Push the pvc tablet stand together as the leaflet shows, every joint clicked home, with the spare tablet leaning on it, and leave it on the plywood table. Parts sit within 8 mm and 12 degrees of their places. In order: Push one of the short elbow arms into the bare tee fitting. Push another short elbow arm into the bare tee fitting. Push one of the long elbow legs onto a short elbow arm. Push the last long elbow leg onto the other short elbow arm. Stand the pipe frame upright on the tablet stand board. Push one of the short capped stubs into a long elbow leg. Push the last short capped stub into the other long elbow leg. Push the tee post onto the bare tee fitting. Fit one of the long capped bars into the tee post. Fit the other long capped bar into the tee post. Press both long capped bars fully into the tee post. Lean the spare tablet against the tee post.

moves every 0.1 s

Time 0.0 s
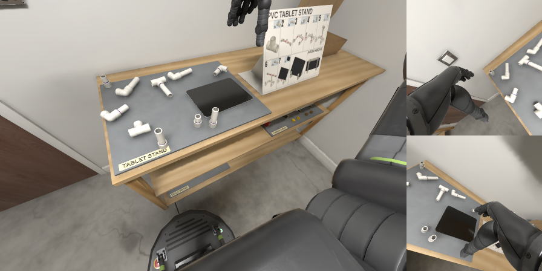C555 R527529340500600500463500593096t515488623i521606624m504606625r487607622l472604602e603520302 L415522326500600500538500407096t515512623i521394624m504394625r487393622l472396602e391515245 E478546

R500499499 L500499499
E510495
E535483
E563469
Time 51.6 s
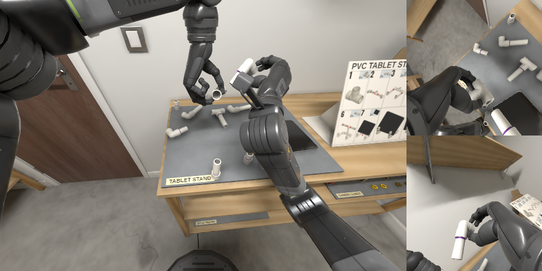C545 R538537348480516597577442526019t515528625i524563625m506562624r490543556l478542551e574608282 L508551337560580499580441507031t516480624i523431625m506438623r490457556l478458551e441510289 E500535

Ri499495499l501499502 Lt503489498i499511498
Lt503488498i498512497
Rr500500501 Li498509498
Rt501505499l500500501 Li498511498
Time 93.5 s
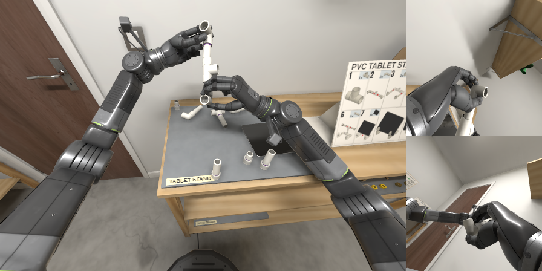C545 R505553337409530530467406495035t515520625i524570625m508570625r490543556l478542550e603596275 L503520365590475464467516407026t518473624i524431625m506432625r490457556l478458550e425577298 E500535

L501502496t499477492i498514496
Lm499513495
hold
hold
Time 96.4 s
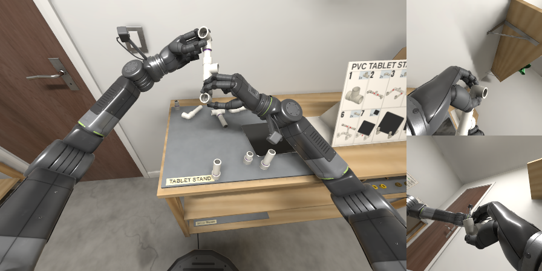C545 R505552338409530530467406495035t517519625i524570625m507570625r490543556l478542550e602595276 L502522363591474468473521406026t515472623i524431625m505431625r490457556l478458550e414574295 E500535

Li498515496
hold
R501496502
hold
R501495502 L501503496e502506500
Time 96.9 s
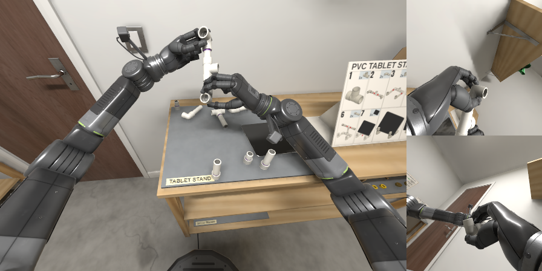C545 R505552338409530530467406495036t517519625i524570625m507569625r490543556l478542550e602595276 L502522363591474468473521406026t515472623i525431625m505431625r490457556l478458550e414574295 E500535

R501494503 L501504495e503509499
R501494503t501532490 L501505494e503509499
R501492504 L501505494t501480493i497517495e502508498
R502492504
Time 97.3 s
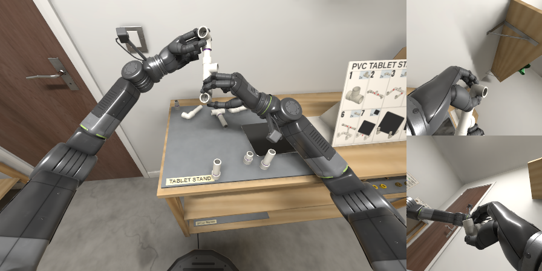C545 R505551338409531530467406495036t517517625i525568625m506568624r490543556l478542550e602595277 L502522362591473469474521406025t516470623i526429625m505430625r490457556l478458550e415576294 E500535

Rt501535489i499491498 L502506495
Lt501482494i496519495m500516495
Rt502537489i497487497
R502493502 L502503496t500482494i496521495m500517494
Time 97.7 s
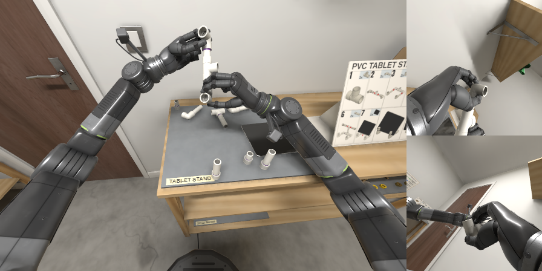C545 R505551338409531529466406495035t516517625i523566625m507568624r490543556l478542550e602594277 L502523362591473469474521406025t517469623i525428626m506429626r490457556l478458550e415577294 E500535

R502495501t502536490i498489497m499488496 L502501497
R502498499t502534490i499491497m499489496 L502499499e506502502
R503500498t502533491i500492497m499490496 L501498500t499483494i496519494m500515494e508503502
R502502497499501501500t503531491 L501497501t499483494i497517495m500513495e508502502
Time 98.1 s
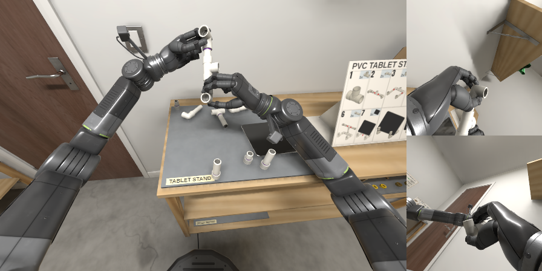C545 R505552338410530530467406495035t514518625i523567625m507569625r490543556l478542550e602595276 L502522362591474468473521406026t516473624i524431625m506432625r490457556l478458550e417577295 E500535

R501502497t503530492 L500496501t499482494i497514496m500511496e507500502
Rt504530492m499488496 L500496501t500479494
R499501497t504531491i499487497m499486495 Lt501477493m501509497
Rt505532491m498485495 Li498511497m501508497
Rt505531491
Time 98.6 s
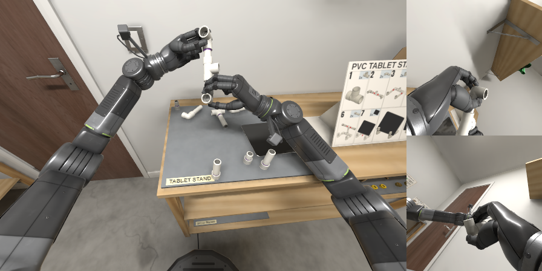C545 R506552338409529531468405496034t514520624i523569625m507570625r490543556l478542550e603596275 L503522363591475467472520406026t515475624i523433625m506434625r490457556l478458550e419577295 E500535

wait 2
R500499499t505529491 L499498499t501477493i499510497m500507497
Rt504522494i500490497m499489496 L500499498
R500498499t501508499i500497499m500496499
Rt499500500i500501500m500501500 L500499499
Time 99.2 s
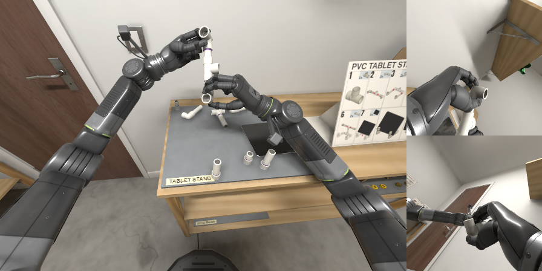C545 R506552338409529531468405495036t513519624i522569625m507570625r490543556l478542550e603596275 L503522363591474468472521406026t515474624i524433625m505434625r490457556l478458550e419577295 E500535

Rt500499500i500502500 L499499499
R500499499i500503500m500502500
Rt501499500i500503500m500503500
Rt501496499i500506500m500506500r500499501l500499501
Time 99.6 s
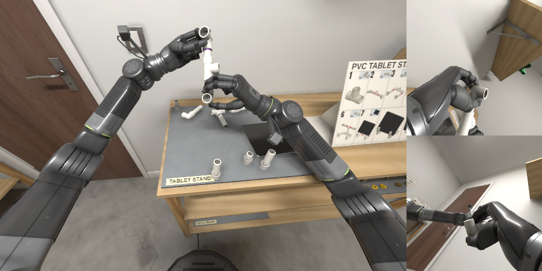C545 R506552338409530531468405496041t513517625i522572625m507573625r490543556l478542550e603596275 L502522363591474468473521406026t515474624i524433625m505433625r490457556l478458550e419578295 E500535

Rt502491499i501511500m500511500r500499502l500499503
Rt502488499i501512500m500512500r500498506l501498506
Rt501493500r500499504
Rt500498500r500497504
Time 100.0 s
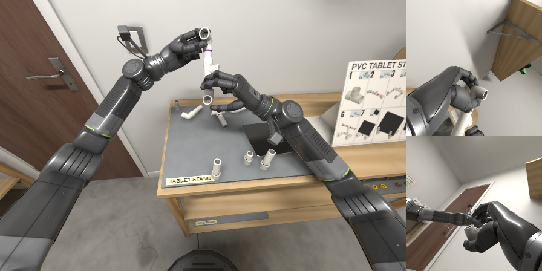C545 R506552338410530531468405496063t515506624i523584625m507584625r490541560l478540555e603596275 L502522363591474468473521406026t512473624i524433625m506433625r490457556l478458550e419578295 E500535

Rr500498503l500500502
Rt500502500r500499503
Rl500500502
Rr500501502
Rl501500502 Lt505479494i497511497m501510497
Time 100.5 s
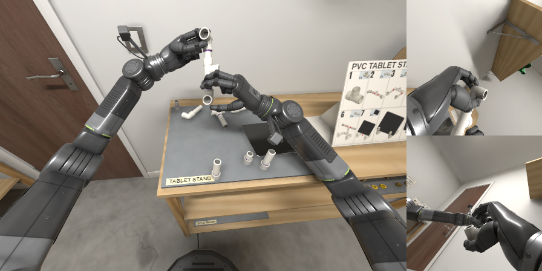C545 R506552338410530531468405496064t515507624i523586625m507586625r490540565l478539559e603596275 L502522363591474468473521406026t512473624i524433625m506433625r490457556l478458550e419578295 E500535

hold
Rr500500501
hold
hold
R501499500 L496497499
